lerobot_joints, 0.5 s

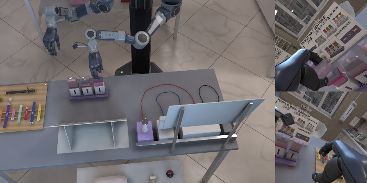R joints 94 62 -49 104 78 -79 -3, 433 -458 272, 30 13 -94, 95 -4 30, 57, tips 15 11 124, 24 83 126, 6 83 126, -10 41 66, -21 39 59. L joints -37 80 -62 44 9 -101 72, 542 -192 213, 21 21 -96, -95 -17 -25, 31, tips 14 -21 124, 23 -67 125, 6 -67 125, -10 -42 56, -22 -42 51. Torso joints 557. Base. Camera 1499 183 1520, -55 -8 -83, -12 99 -1
{"right_j1.pos": 94.4, "right_j2.pos": 61.6, "right_j3.pos": -48.6, "right_j4.pos": 103.7, "right_j5.pos": 78.5, "right_j6.pos": -79.1, "right_j7.pos": -3.5, "right_grip.pos": 59, "right_thumb_x.pos": 15.4, "right_thumb_y.pos": 10.7, "right_thumb_z.pos": 124.4, "right_index_x.pos": 23.8, "right_index_y.pos": 82.5, "right_index_z.pos": 125.6, "right_middle_x.pos": 6.5, "right_middle_y.pos": 82.8, "right_middle_z.pos": 125.7, "right_ring_x.pos": -9.7, "right_ring_y.pos": 40.5, "right_ring_z.pos": 65.9, "right_little_x.pos": -21.5, "right_little_y.pos": 38.7, "right_little_z.pos": 59.4, "left_j1.pos": -36.6, "left_j2.pos": 80.2, "left_j3.pos": -61.5, "left_j4.pos": 43.8, "left_j5.pos": 8.9, "left_j6.pos": -101.0, "left_j7.pos": 72.0, "left_grip.pos": 33, "left_thumb_x.pos": 14.4, "left_thumb_y.pos": -20.9, "left_thumb_z.pos": 124.4, "left_index_x.pos": 23.3, "left_index_y.pos": -67.4, "left_index_z.pos": 125.0, "left_middle_x.pos": 6.1, "left_middle_y.pos": -67.4, "left_middle_z.pos": 125.2, "left_ring_x.pos": -10.4, "left_ring_y.pos": -42.5, "left_ring_z.pos": 56.1, "left_little_x.pos": -21.9, "left_little_y.pos": -41.7, "left_little_z.pos": 50.6, "t1.pos": 557.1, "forward.pos": 0.0, "left.pos": 0.0, "turn_left.pos": 0.0}

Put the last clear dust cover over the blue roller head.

{"right_j1.pos": 94.4, "right_j2.pos": 61.6, "right_j3.pos": -48.6, "right_j4.pos": 103.7, "right_j5.pos": 78.5, "right_j6.pos": -79.1, "right_j7.pos": -3.5, "right_grip.pos": 60, "right_thumb_x.pos": 15.4, "right_thumb_y.pos": 10.8, "right_thumb_z.pos": 124.5, "right_index_x.pos": 23.7, "right_index_y.pos": 83.2, "right_index_z.pos": 125.4, "right_middle_x.pos": 6.5, "right_middle_y.pos": 82.9, "right_middle_z.pos": 125.6, "right_ring_x.pos": -9.7, "right_ring_y.pos": 40.5, "right_ring_z.pos": 65.9, "right_little_x.pos": -21.3, "right_little_y.pos": 38.6, "right_little_z.pos": 59.4, "left_j1.pos": -36.5, "left_j2.pos": 76.7, "left_j3.pos": -62.0, "left_j4.pos": 43.6, "left_j5.pos": 7.5, "left_j6.pos": -98.7, "left_j7.pos": 74.3, "left_grip.pos": 18, "left_thumb_x.pos": 15.0, "left_thumb_y.pos": -36.7, "left_thumb_z.pos": 121.3, "left_index_x.pos": 22.6, "left_index_y.pos": -60.9, "left_index_z.pos": 123.4, "left_middle_x.pos": 5.5, "left_middle_y.pos": -59.7, "left_middle_z.pos": 122.5, "left_ring_x.pos": -10.2, "left_ring_y.pos": -42.3, "left_ring_z.pos": 56.3, "left_little_x.pos": -21.2, "left_little_y.pos": -40.9, "left_little_z.pos": 51.0, "t1.pos": 557.1, "forward.pos": 0.0, "left.pos": 0.0, "turn_left.pos": 0.0}
